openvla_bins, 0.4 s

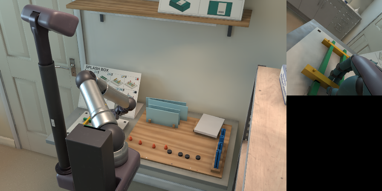R -214 185 1876, -13 81 58, -91 -32 25, 8, tips 15 35 124, 24 58 126, 7 58 125, -10 43 56, -22 41 51. Base. Camera 1202, -1 -85 -53

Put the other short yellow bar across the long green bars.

128 132 131 128 128 128 0 128 128 128 128 128 128 128 128 128 128 128 128 128 128 128 128 128 128
